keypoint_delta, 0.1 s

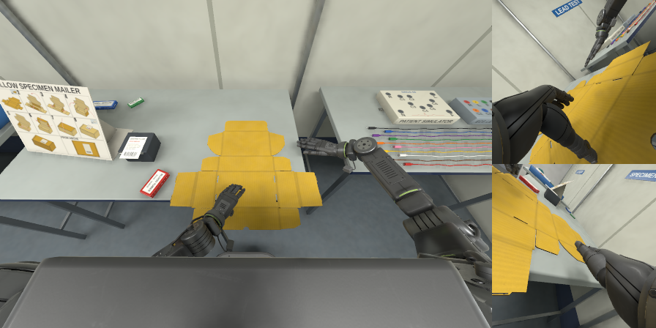R 289 605 420, -23 96 15, -79 -28 54, 25, tips 47 87 63, 23 121 81, 3 129 86, -15 122 82, -34 104 71. L -34 589 212, 22 89 41, -42 46 -78, 81, tips 13 11 103, 18 -89 104, 4 -89 105, -11 -90 102, -24 -88 86. Base. Head 0 57. Camera 1413, 0 84 54, 100 0 0

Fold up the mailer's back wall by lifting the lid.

R497524505498499502505501497t501500500i500501498m500500500r500500500l500501499 L503514502500501499498501500t500500500i500500500m500500500 B500500500
